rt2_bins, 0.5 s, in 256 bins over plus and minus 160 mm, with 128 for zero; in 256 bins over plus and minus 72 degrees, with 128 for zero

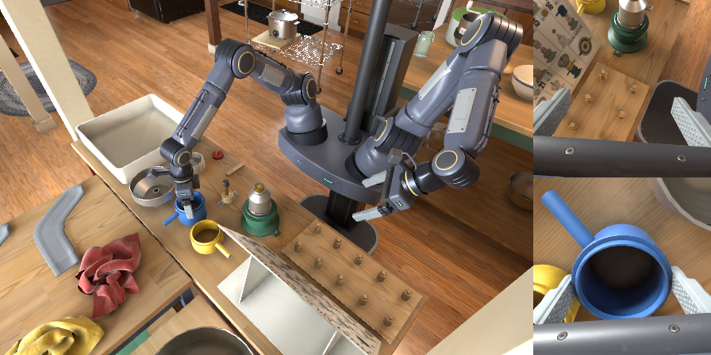R 582 -204 842, 0 0 -100, -57 -82 0, 98. L 342 260 1047, 25 -62 -74, -93 -38 0, 110. Base. Camera 883 454 1670, -49 -49 -72, -70 71 0

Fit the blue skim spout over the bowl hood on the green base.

0 119 140 181 128 128 134 31 128 128 128 128 128 128 1 128 128 128
